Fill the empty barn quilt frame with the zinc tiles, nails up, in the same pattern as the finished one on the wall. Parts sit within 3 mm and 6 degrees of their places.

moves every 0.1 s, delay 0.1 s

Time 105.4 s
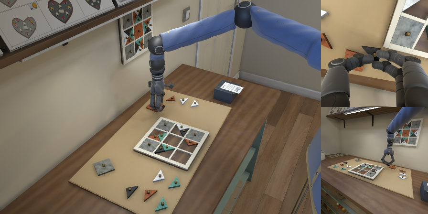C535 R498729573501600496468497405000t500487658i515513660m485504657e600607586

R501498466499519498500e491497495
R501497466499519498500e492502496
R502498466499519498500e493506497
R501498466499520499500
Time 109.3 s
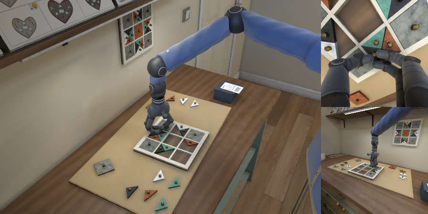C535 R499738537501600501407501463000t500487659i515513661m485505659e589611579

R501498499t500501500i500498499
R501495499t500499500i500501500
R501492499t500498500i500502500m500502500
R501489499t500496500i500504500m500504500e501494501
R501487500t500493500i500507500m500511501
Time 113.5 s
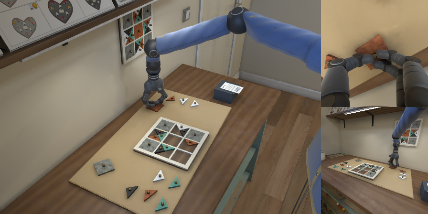C535 R492741596500600500408500462001t500486658i515513659m485505657e593612581

R500486499i500491497
R501481496m500498500
R505478486500499500500
R509478474t500507496i500490495e506489503
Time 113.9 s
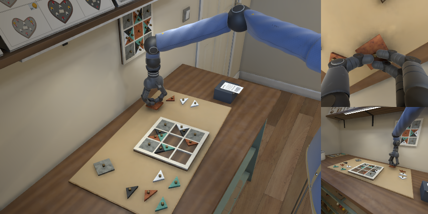C535 R492735596500600500408500462000t500487658i515513661m485504657e594610582

R512484462501499500500e508490504
R514491452501499500500
R516497448501499500500
R516497447501499500500
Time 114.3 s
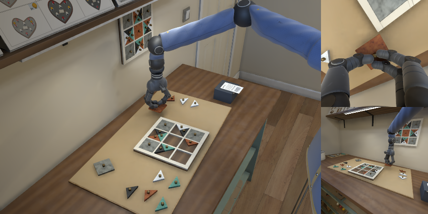C535 R497730579499600502408500460000t500487658i515513661m485503657e599606585

R517498446e500501500
R517498446500499500500e497500498
R517499446500498500500e495501497
R517499446
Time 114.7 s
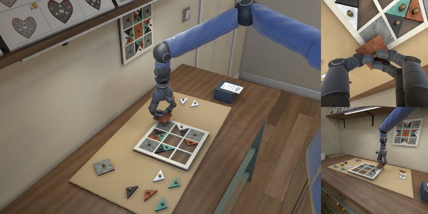C535 R504730557499600504409500459000t500487658i515513661m485503657e601605586

R516498446500499500500
R516499447501499499500
R515499450501499499500e486501493
R513499457500499500500i500489495m500499500e488500493
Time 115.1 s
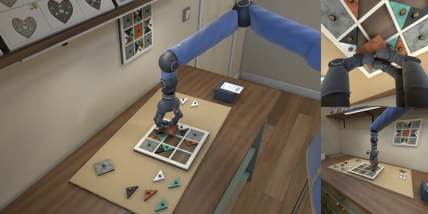C535 R510730534499600505410501457000t500487658i515513661m485503657e598606584

R510501468500499500500
R507504480500499500500
R503506490
R502508496
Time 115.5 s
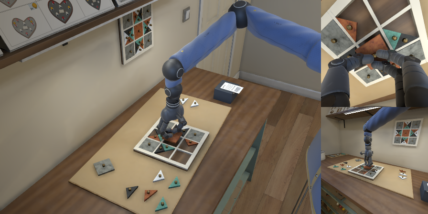C535 R514732523498600506410501456000t500487659i515513661m485502657e593606582

R501506499
R501503499
R500501499
hold
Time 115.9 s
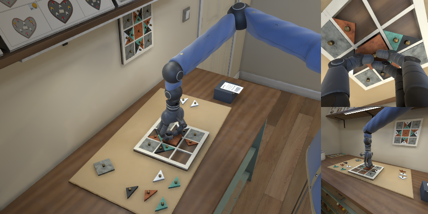C535 R514735523498600505410501456000t500487659i515513661m485502657e593608581

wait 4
Ri500488493
hold
hold
R502499498499499502500
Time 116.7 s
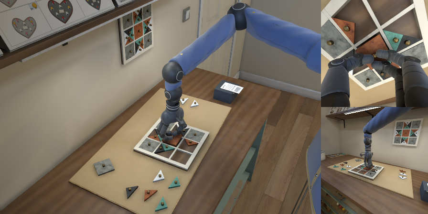C535 R514735523498600505410501456000t500487659i515513661m485502657e593608581

R503500498498499504500
R504501499498500504500
R502501498499500502500
R501500496
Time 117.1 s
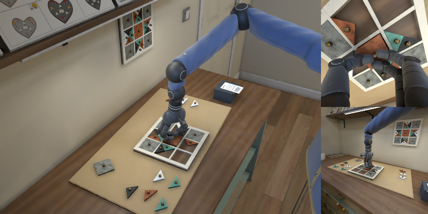C535 R515736522494600503410496456000t500487659i515513661m485502657e597609584

R501499494
R501501496499500500500
R501503498497500499500
R501503500496500499500
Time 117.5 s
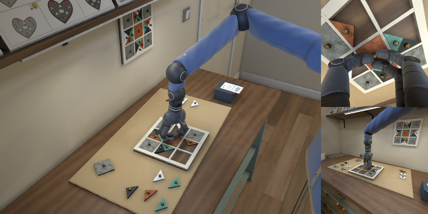C535 R515737521494600502411496455000t500487659i515513661m485502657e597610584

R500503501496500499500t500505498i500490495m500501501
Rt500503499i500492495m500503501
R500500500499500500500
Rm500501500
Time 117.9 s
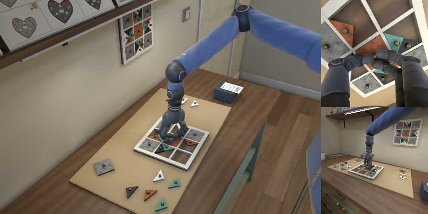C535 R515738521496600497411495456000t500486659i515512661m485504658e598611585

Rt500504498i500491495
Rt500505498i500490495m500498500
Rt500506497i500490494m500498499
Rt500505498i500492496
Rt500502500i500497499m500501500
R501498499t500499500i500501500m500502501
R501495499t500497500i500502500m500504501
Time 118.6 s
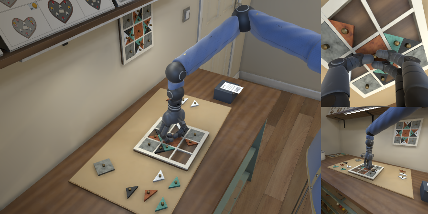C535 R515738522496600497411495456000t500486659i515513661m485503658e599612585

R501492499t500496500i500504500m500505501
R501489499t500495500i500505500m500506500
R501488501t500493500i500507500m500513501
R501489511i500505499m500512501
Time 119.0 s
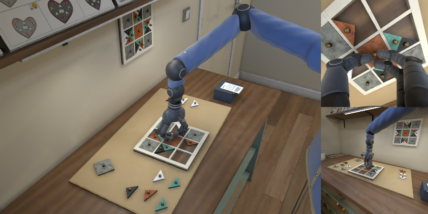C535 R515735522495600497411495456008t500482659i515517661m485509658e599610585

R501491525500499499500t500497499e511494505
R501494540t500499500e516495507
R501497549501499499500m500502501e522498511
R502499554e522500510
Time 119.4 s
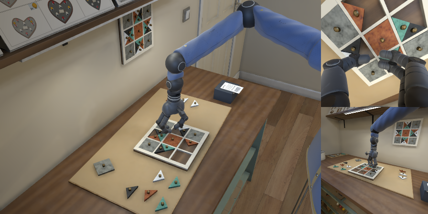C535 R515732535497600497411496455020t500478659i515521660m485520659e604608588

R502498555e521500509
R501497556501499499500e518500508
R502498556e513500505
R502498555e511499504
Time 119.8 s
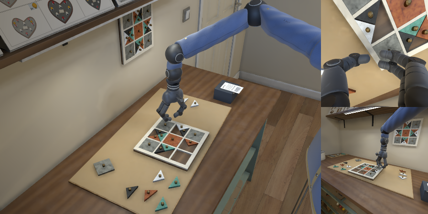C535 R515732559498600497412497453021t500477659i515521660m485520660e613607592

R502499556502499500500
R501498556
R502499556
R502498556501499499500e500501500
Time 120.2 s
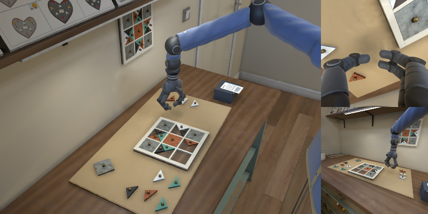C535 R516732584498600498412498452021t500477659i515521660m485520660e618607593

R502498555e495500498
R500497550502499499500e491502497
R501498544e491501497
R501502532
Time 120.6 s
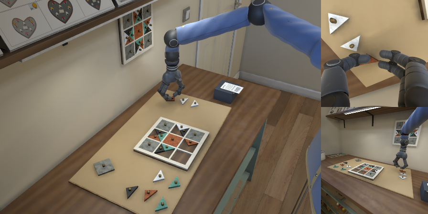C535 R516732607500600498413499451021t500477659i515521660m485520660e618607593

R501506520
R500506508
R500506501
R501504498
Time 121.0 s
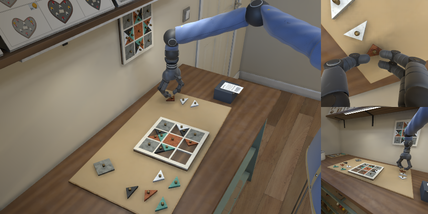C535 R516735615500600499413500451021t500477659i515521660m485520660e616608593

R501502498
hold
hold
hold
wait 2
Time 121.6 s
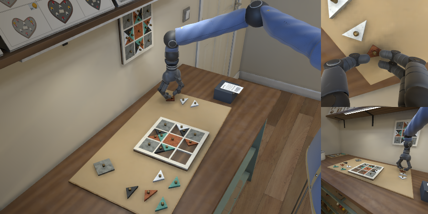C535 R516737615500600500413500451021t500477659i515521660m485520660e616609593

R500497498
hold
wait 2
R501504498500499500500t500506500i500495500m500495500
R501510498
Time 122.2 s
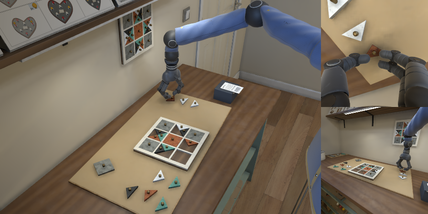C535 R516736615500600500413500451021t500477659i515521660m485520660e616609593

R501510499i500495500m500495500
R501505499t500504500i500495500m500495500
Rt500503500i500495500m500495500
Rt500498500i500495500m500495500
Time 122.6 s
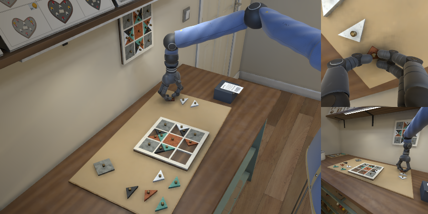C535 R516740615500600500413500450009t500484659i515515660m485515660e615611592

Ri500495500m500495500
R501500499t500499500i500499500m500498500
Rt500504498i500499499m500499498
Rt500507497i500498498m500497497
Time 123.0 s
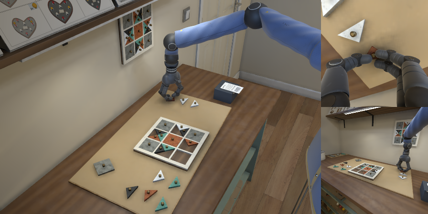C535 R516740614500600500413500450005t500483658i515511660m485509660e615611592

Rt500509496i500495497m500496497
hold
R501496498i500493497m500497499
R500491498
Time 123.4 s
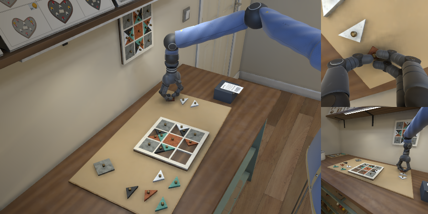C535 R516740615500600500413500450001t500486658i515513660m485506657e615611592

R500485499i500491497m500498500
R501481497t500507496i500491496
R502479487501498499500
R502479475501497499500
